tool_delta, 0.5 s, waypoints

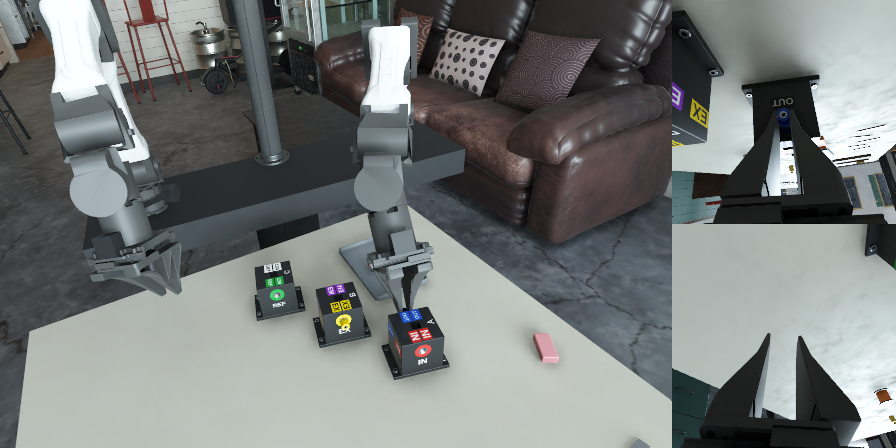R -284 419 494, 12 95 -30, 98 -17 -13, 24. L 61 467 471, 16 81 -56, 98 -5 21, 10. Camera 522, -5 55 83, 100 8 0

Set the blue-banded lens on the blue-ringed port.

R500500500500500500500 L500500500498500502515
